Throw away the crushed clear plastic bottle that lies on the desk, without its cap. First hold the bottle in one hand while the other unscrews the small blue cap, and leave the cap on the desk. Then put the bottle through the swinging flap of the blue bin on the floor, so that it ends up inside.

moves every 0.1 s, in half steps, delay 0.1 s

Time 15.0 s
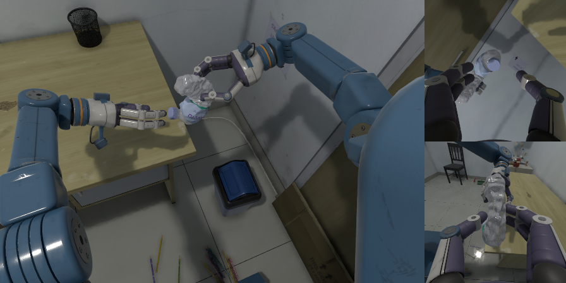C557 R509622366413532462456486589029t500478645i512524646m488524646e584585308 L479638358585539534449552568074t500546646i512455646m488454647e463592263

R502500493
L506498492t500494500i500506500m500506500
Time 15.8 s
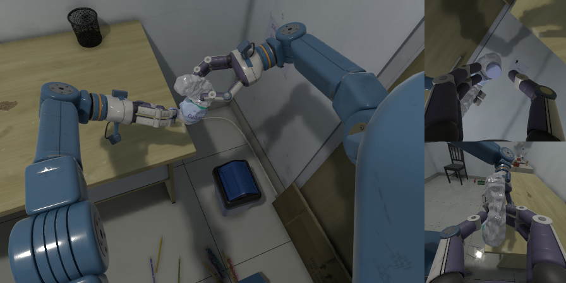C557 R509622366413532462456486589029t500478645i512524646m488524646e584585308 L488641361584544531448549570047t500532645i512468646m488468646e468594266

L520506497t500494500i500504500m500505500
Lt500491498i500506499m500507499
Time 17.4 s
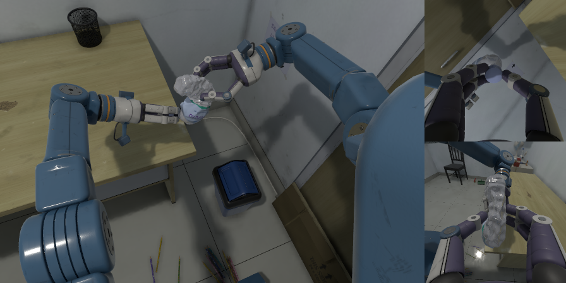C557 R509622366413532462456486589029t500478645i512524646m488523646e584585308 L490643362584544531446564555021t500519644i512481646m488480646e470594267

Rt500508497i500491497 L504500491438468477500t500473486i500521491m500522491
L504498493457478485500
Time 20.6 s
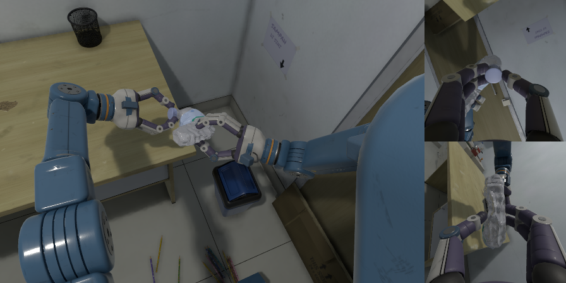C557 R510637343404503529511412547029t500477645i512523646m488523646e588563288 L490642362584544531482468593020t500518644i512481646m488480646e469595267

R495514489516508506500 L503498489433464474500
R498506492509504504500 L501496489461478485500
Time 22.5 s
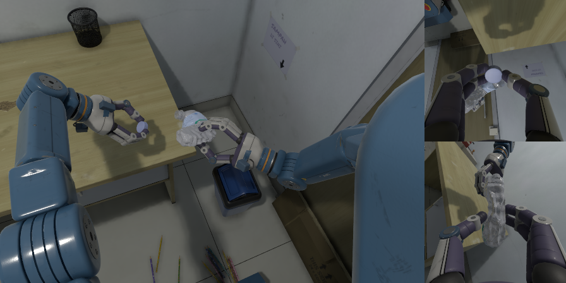C557 R512645348407500537520416550029t500477645i512523646m488523646e583569294 L470652356564573523483484597020t500518644i512481646m488480646e465594265

R540558549464514503500 L463542487515536556500
R546562550464516503500 L460536490514540554500
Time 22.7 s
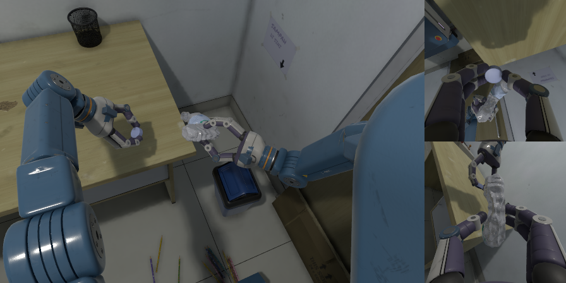C557 R515651354409504541523423559029t500477645i512523646m488523646e587572298 L466657355551584521499476597020t500518644i512481646m488480646e467593265

R548562547466516503500 L458530490512540553500
R549562543466516503500 L456524491509540551500
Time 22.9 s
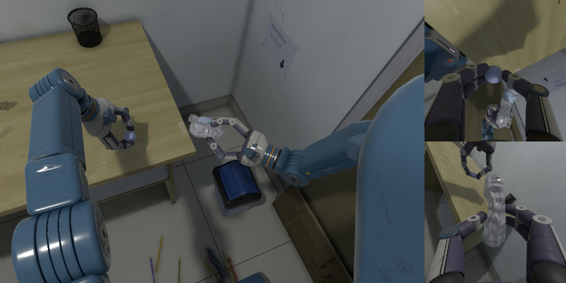C557 R520658359411509545527431567029t500477645i512523646m488523646e592576303 L461661356537591518518473595020t500518644i512481646m488480646e469594266

R551560538468516502500 L459518492508540547500
R550558532471516501500 L465518495505536542500
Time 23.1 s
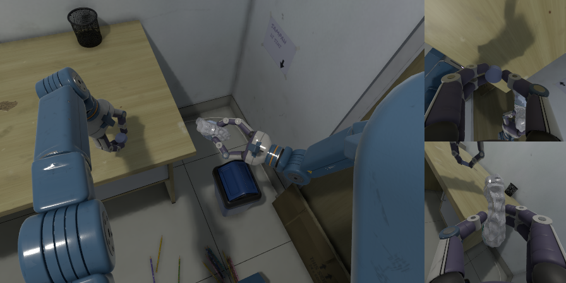C557 R525664364413513548532440574029t500477645i512523646m488523646e597581307 L455663356523596517536475590020t500518644i512481646m488480646e470593266

R548556527473516501500 L467520494503532536500i500520492m500524489
R545550521476514502500 L472532495502528531500
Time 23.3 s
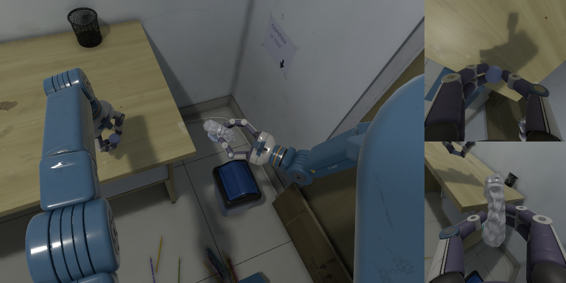C557 R530671367416517551537448577029t500477645i512523646m488523646e601585309 L451665356511598516550480584020t500518644i512481646m488480646e472594267

R542546520478512502500 L478542495503524526500
R540540516482512501500 L490544494502514516500
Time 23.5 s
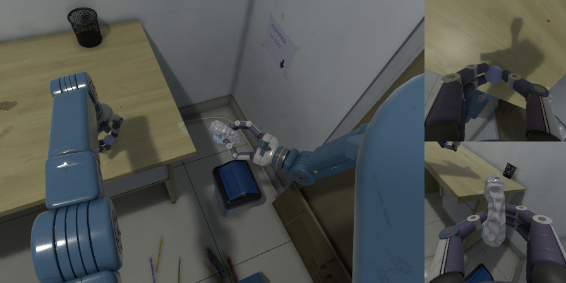C557 R535676370418521554541456580029t500477645i512523646m488523646e605588311 L447669357503599516560486579020t500518644i512481646m488480646e472595268

R537536513484512500500 L498544492502508508500
R533532508485510500500 L501538489
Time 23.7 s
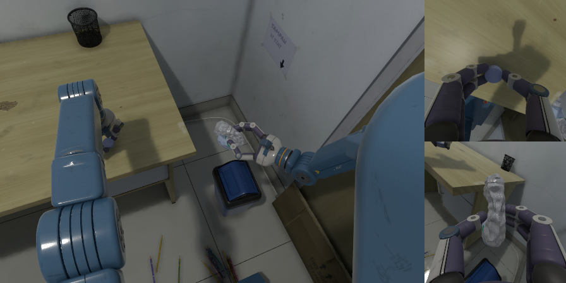C557 R539681372420524555544461581029t500477645i512523646m488523646e608591312 L446674357499599517564488576020t500518644i512481646m488480645e473596269

R529528507487508499500 L503528489
R519516503 L504512491
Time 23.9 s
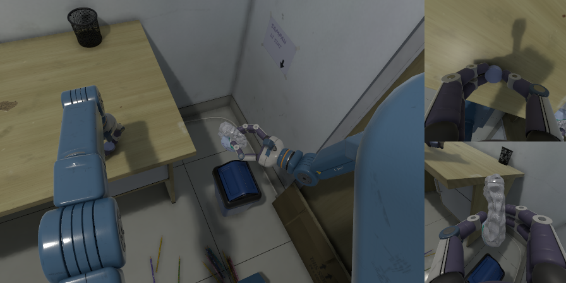C557 R542684373422527556547465581029t500477645i512523646m488523646e610593313 L446678357498599517565488575020t500518644i512481646m488480645e473597269

hold
hold
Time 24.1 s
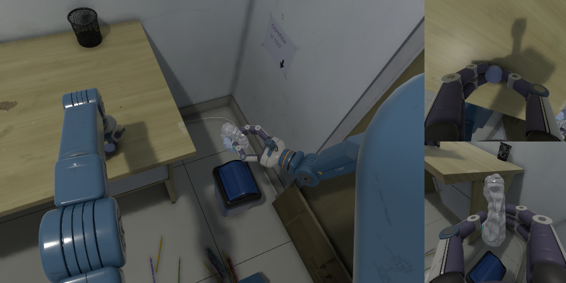C557 R543686374423528557548467581029t500477645i512523646m488523646e611594313 L446679357498599517565488575020t500518644i512481646m488481645e473598269

L504500491
hold
R504500499498502501500 Lt500481492i500515495m500518493
R512514505494506500500 Lt500493498i500505499m500506498
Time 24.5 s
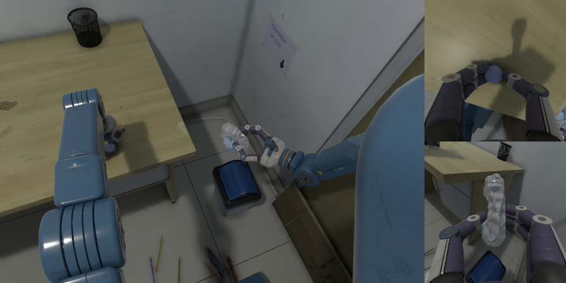C557 R543686374423528557548467581029t500477645i512523646m488523646e611594313 L446679357498599517565488575020t500518644i512481646m488481645e473598269

R520530513487510499500 L504502493t500501500i500499500m500499500
R530548521479516499500 L504500493t500503500i500497500m500497500
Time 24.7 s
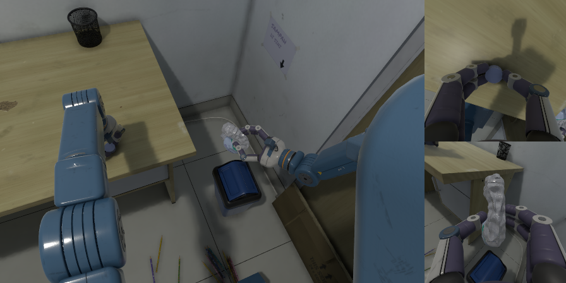C557 R544687374424529558549468581029t500477645i512523646m488523646e611594313 L446679357498599517565488575021t500519644i512481646m488481645e473598269

R540560527475522500500 L504498491t500504500i500495500m500495501
R547574531469526500500 L504490491t500512500i500487500m500486501
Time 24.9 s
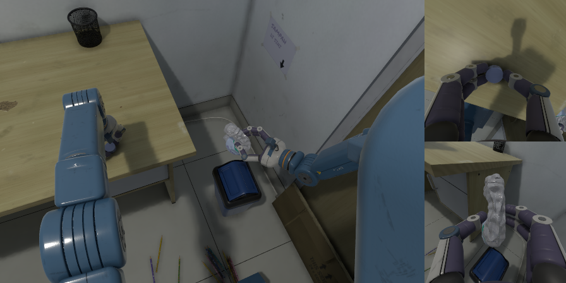C557 R546692376427533559553474581029t500477645i512523646m488523646e610597315 L446679357498599517565488575025t500522645i512479646m488480645e473598269

R555584535465530501500 L504478491t500513500m500483501
R561590536465534501500 L504460491t500509501m500488501
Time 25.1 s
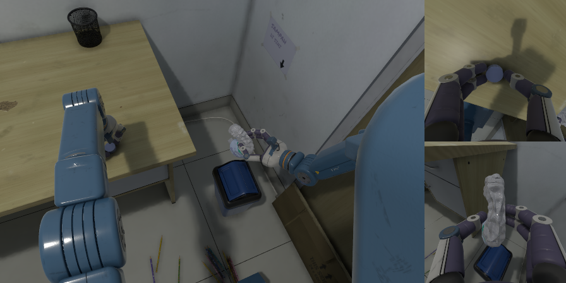C557 R551700380432540561560483578029t500477645i512523646m488523646e610601316 L446679357498599517565488575033t500525645i512475646m488476646e473597269

R565594535465538501500 L503446489i500497500m500497500
R564590531468538502500 L503434487
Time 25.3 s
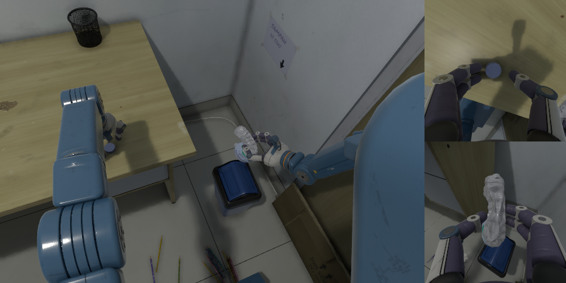C557 R557710384439547563569493572029t500477645i512523646m488523646e609606318 L446675357498599517565488575050t500534645i512468646m488465646e473596269

R562588529468538504500 L503422487502500501500m500502500
R559582528472538503500 L503410489505500503500
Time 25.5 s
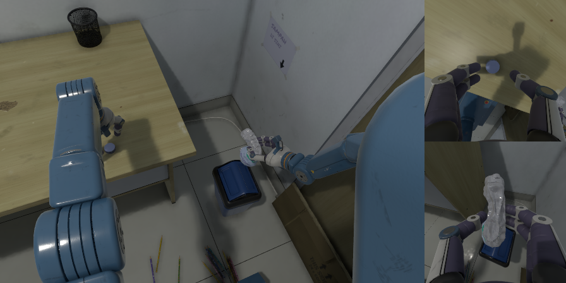C557 R564720388447554565578502563029t500477645i512523646m488523646e607611320 L446669356498599517565488575051t500534646i512467646m488466646e474593267

R556578524474536503500 L502400493507500504500
R548566516478532504500 L501406496512500505500
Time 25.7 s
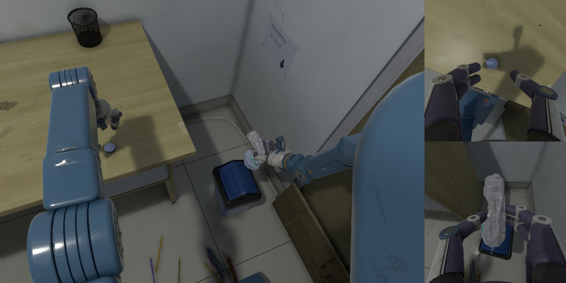C557 R570729391454560565586510551029t500477645i512523646m488523646e605617321 L446659356497598519565488575050t500534646i512467646m488466646e474589265

R541558514483530505500 L499412498514500505500
R524532506490520503500 L501422496512500505500
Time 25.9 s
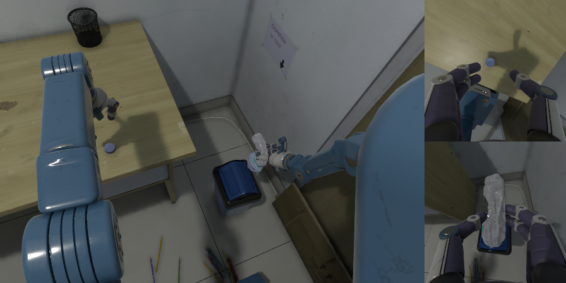C557 R575737394461565565590515540029t500477645i512523646m488523646e604623322 L445650357495597522565486575050t500534646i512467646m488467646e475585263

R510510499 L503430495512500505500
L504440493511500503500
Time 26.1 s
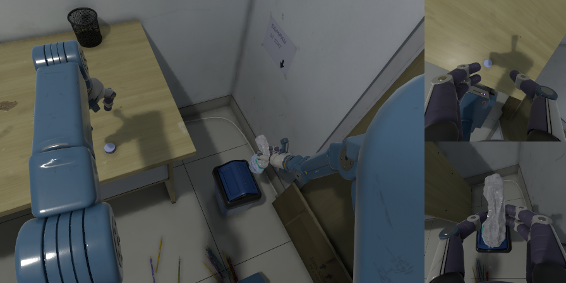C557 R578741395465567565593518532029t500477645i512523646m488523646e603626322 L445641358494596527565484574050t500534646i512467646m488467646e476582261

L504450491509500504500
L502468491
